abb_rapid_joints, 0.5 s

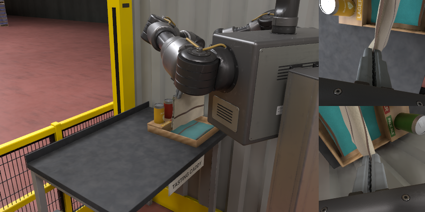R joints 102 16 -122 71 -52 3 -141, 714 -180 1065, 37 5 -93, 87 34 36, 2. L joints 101 -4 -113 74 -67 -5 100, 633 10 1065, 37 4 -93, -87 -34 -36, 2. Torso joints 859. Base. Camera -568 651 1537, 85 -38 -36, -41 -91 0
T_ROB_R: MoveAbsJ [101.9,15.6,-121.5,71.0,-52.4,3.0,-141.2], vmax, fine, tool0;
T_ROB_R: g_MoveTo 2.3;
T_ROB_L: MoveAbsJ [100.7,-4.2,-113.5,74.5,-67.3,-5.3,99.8], vmax, fine, tool0;
T_ROB_L: g_MoveTo 2.3;
Set_torso [859.3];
Set_base [0.0,0.0,0.0];

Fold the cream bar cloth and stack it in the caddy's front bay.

T_ROB_R: MoveAbsJ [100.1,21.5,-124.3,70.0,-39.3,-5.1,-152.1], vmax, fine, tool0;
T_ROB_R: g_MoveTo 0.0;
T_ROB_L: MoveAbsJ [98.9,-14.2,-117.2,64.8,-64.4,-14.4,106.1], vmax, fine, tool0;
T_ROB_L: g_MoveTo 1.8;
Set_base [-0.1,0.0,0.0];
